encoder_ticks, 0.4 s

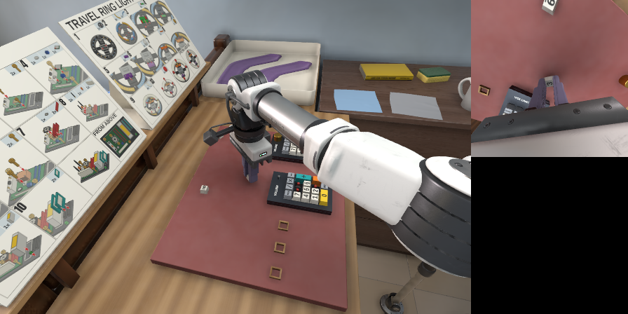R joints -56 109 92 104 72 84 -91, 728 19 912, 0 1 -100, 69 -72 -1, 15. Torso joints 568. Camera 606 467 1387, 25 -70 -67, -96 -29 -6
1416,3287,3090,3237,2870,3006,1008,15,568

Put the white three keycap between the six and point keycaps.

1354,3269,3008,3329,2866,3057,1425,0,568
